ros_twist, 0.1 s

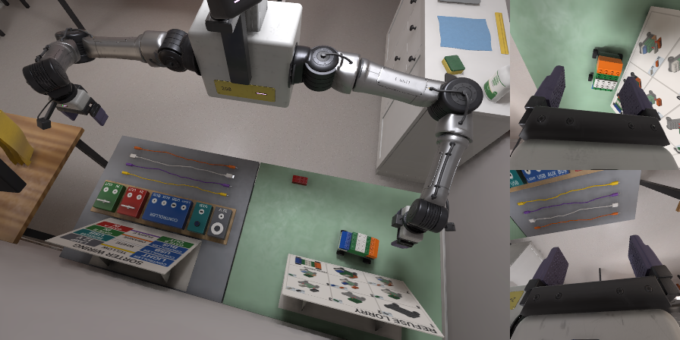R 315 -449 435, 0 0 -100, 0 -100 0, 94. L 399 578 200, 0 0 -100, 100 -8 0, 84. Camera 689 230 1110, -40 -16 -90, -23 97 -7

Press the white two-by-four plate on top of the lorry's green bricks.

finished: true
